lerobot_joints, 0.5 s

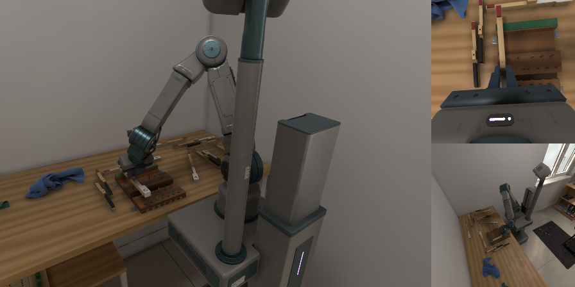R joints 11 27 66 138 92 -46 -58, 399 238 102, 52 1 -86, 1 -100 -1, 12. Torso joints 450. Base. Camera -475 560 649, 70 -58 -41, -62 -78 5
{"j1.pos": 11.1, "j2.pos": 27.3, "j3.pos": 66.1, "j4.pos": 138.1, "j5.pos": 92.1, "j6.pos": -46.4, "j7.pos": -57.6, "grip.pos": 11, "t1.pos": 450.4, "forward.pos": 0.0, "left.pos": 0.0, "turn_left.pos": 0.0}

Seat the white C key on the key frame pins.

{"j1.pos": 8.2, "j2.pos": 31.5, "j3.pos": 63.2, "j4.pos": 138.9, "j5.pos": 86.4, "j6.pos": -48.9, "j7.pos": -52.1, "grip.pos": 0, "t1.pos": 449.8, "forward.pos": 0.0, "left.pos": 0.0, "turn_left.pos": 0.0}
